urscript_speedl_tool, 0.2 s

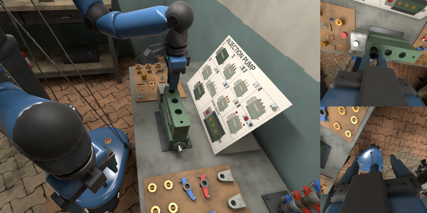R -136 409 123, 0 100 0, -56 0 -83, 94. L 56 392 471, 0 100 0, 17 0 -98, 24. Base. Camera 590, 2 74 67, 100 -3 0

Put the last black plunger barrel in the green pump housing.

speedl(in_tool([0.000, 0.000, 0.000, 0.00, 0.00, 0.00]), a=5) # right
rq_move(0) # right
speedl(in_tool([0.002, 0.001, 0.061, 0.00, 0.00, 0.00]), a=5) # left
rq_move(205) # left
set_base([0.000, 0.000, 0.00])
